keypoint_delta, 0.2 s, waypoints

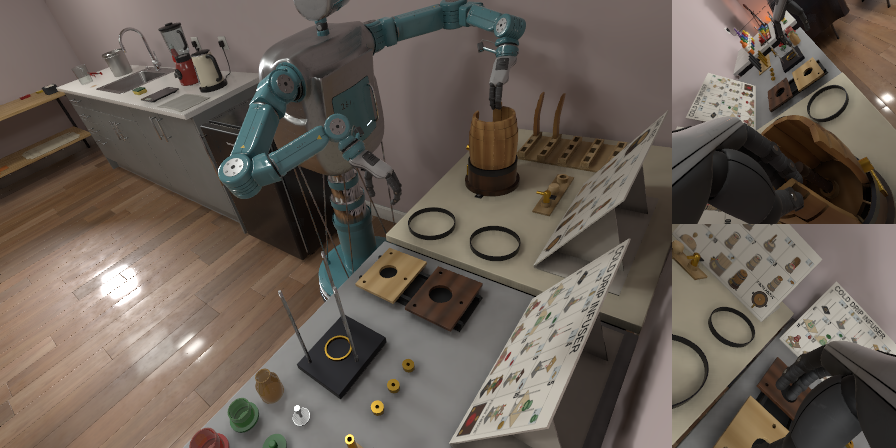R 3 613 905, 0 100 0, 77 0 -63, 59, tips 15 10 124, 24 84 125, 6 84 125. L 404 557 1221, 1 100 3, 43 -3 90, 2, tips 15 -38 123, 24 -54 125, 6 -56 125. Base. Camera 1575, -13 60 79, 98 21 0

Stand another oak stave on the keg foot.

R500500500497500503504500497t500500500i500501500m500500500 L501509503497500491501500499t509450464i493528484m498526482 B500500500
